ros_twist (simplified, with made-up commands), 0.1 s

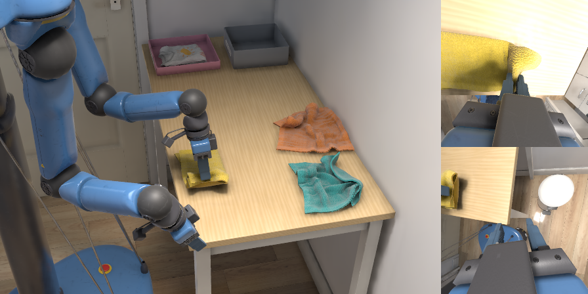R 348 -334 80, 41 32 -85, 30 -93 -21, 50. L 423 -76 58, 10 -15 -98, -5 -99 14, 11. Base. Camera 211 -1325 1093, 16 79 -60, 98 -20 0

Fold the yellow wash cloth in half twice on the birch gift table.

right_twist: {linear: {x: 0.000, y: 0.000, z: 0.000}, angular: {x: 0.00, y: 0.00, z: 0.00}}
right_gripper: {position: 0.050}
left_twist: {linear: {x: -0.002, y: 0.062, z: 0.055}, angular: {x: -0.26, y: -0.11, z: -0.01}}
left_gripper: {position: 0.009}
cmd_vel: {linear: {x: 0.000, y: 0.000}, angular: {z: 0.00}}
